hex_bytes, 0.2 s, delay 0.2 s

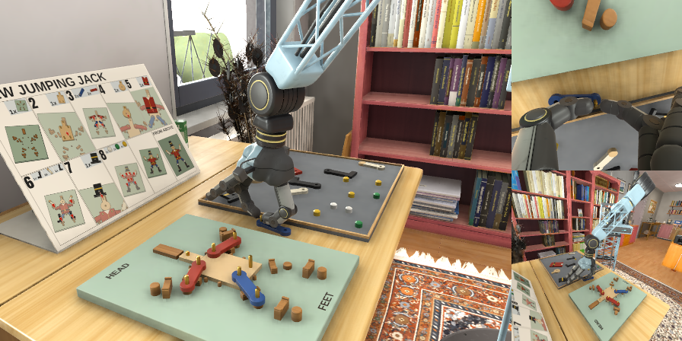R 6 406 790, -11 99 9, -76 -14 64, 10, tips 0 -18 158, 30 125 157, 0 15 160, -30 121 160. Base. Camera 421, 0 35 94, 100 1 0

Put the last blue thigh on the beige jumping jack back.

800800800800800800FC88007E17F680080080080080B7F6800800800800800800
